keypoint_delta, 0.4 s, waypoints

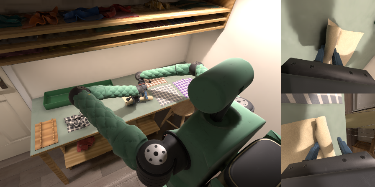R 85 1006 1038, 28 78 -56, 35 -63 -70, 59. L -24 1017 993, -16 93 32, -41 -36 84, 24. Base. Camera 1045, 3 68 74, 100 -4 0

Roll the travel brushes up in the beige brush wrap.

R517485481470515560479552540 L486493528529527441528503445 B500500500
